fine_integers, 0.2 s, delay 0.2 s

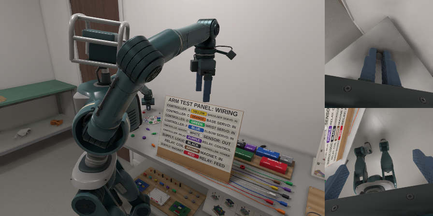R 393 -138 485, 0 0 -100, 0 -100 0, 110. L 163 882 17, 1 46 -89, 100 0 1, 11. Base. Camera 229 -815 701, 3 93 -37, 100 -4 0
39296,-13761,48495,31412,0,14,11000,16315,88165,1666,-19547,-19548,-4874,1104,0,0,0

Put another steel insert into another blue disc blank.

39295,-13743,48495,31409,1,13,11000,16323,87672,3507,-20127,-19265,-4826,0,-10,-2,1
